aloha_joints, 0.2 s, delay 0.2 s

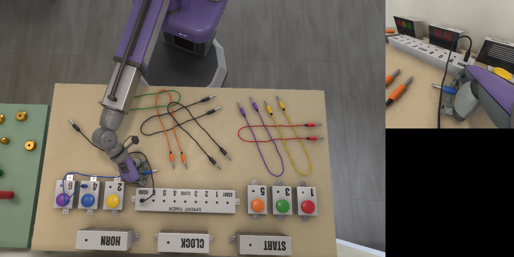R joints -4 82 132 43 -61 -29, 701 195 -3, -23 42 -88, 87 49 0, 3, tips 18 32 104, 18 64 105, 6 36 86, -9 31 78, -18 32 70. Torso joints 528. Base. Camera 718 388 1120, -21 -9 -97, -38 92 0
[-0.075, 1.438, 0.132, 0.748, -1.072, -0.511, 0.03, 0.018, 0.032, 0.104, 0.018, 0.064, 0.105, 0.006, 0.036, 0.086, -0.009, 0.031, 0.078, -0.018, 0.032, 0.070, 0.528, 0.000, 0.000, 0.000]

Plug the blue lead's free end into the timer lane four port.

[-0.077, 1.437, 0.134, 0.747, -1.070, -0.510, 0.00, 0.018, 0.036, 0.103, 0.019, 0.056, 0.103, 0.006, 0.036, 0.086, -0.009, 0.031, 0.077, -0.018, 0.033, 0.070, 0.528, 0.000, 0.000, 0.000]
